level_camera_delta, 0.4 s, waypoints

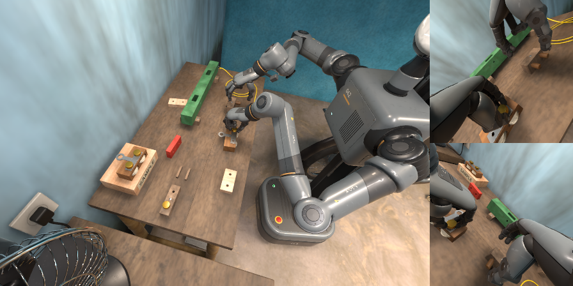R 146 562 713, 0 100 0, -100 0 3, 68, tips 17 4 124, 27 89 125, 6 89 125, -13 40 67. L 125 616 576, 0 100 0, 84 0 -54, 16, tips 17 -31 123, 25 -63 124, 6 -63 124, -14 -42 57. Base. Camera 674, 5 78 62, 100 -6 0

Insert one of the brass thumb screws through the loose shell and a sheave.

R496509479486501496500t500500500i500501500m500500499r500500500 L499487499500500500499t500501500i500499500m500499500r500500500 B500500500
